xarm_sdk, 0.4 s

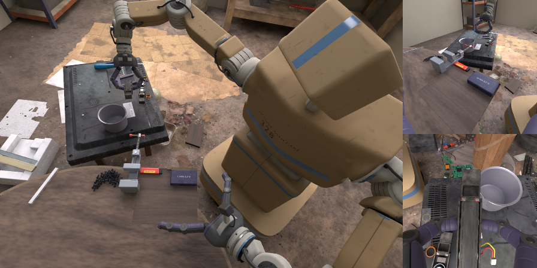R 401 -579 506, 34 56 -76, 89 -45 6, 26, tips 0 -22 130, 0 21 130. L 489 -42 615, 0 -92 -40, -100 0 1, 126, tips 0 102 126, 0 -102 129. Camera 624 52 1121, -45 -37 -82, -76 64 13
right.set_servo_cartesian([400.5, -579.0, 506.3, 175.1, -40.5, 66.6])
right.set_gripper_position(175)
right.move_thumb(0.0, -22.0, 129.5)
right.move_index(0.0, 20.5, 129.6)
left.set_servo_cartesian([488.9, -42.2, 615.0, 179.3, -66.2, -89.4])
left.set_gripper_position(850)
left.move_thumb(0.0, 102.0, 126.1)
left.move_index(0.0, -102.1, 128.7)

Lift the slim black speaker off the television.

right.set_servo_cartesian([395.9, -539.9, 518.2, 172.0, -43.0, 72.9])
right.set_gripper_position(77)
right.move_thumb(0.0, -3.2, 118.4)
right.move_index(0.0, -7.5, 112.6)
left.set_servo_cartesian([489.3, -42.3, 614.8, 179.3, -66.2, -89.3])
left.move_thumb(0.0, 102.5, 125.9)
left.move_index(0.0, -101.7, 129.1)
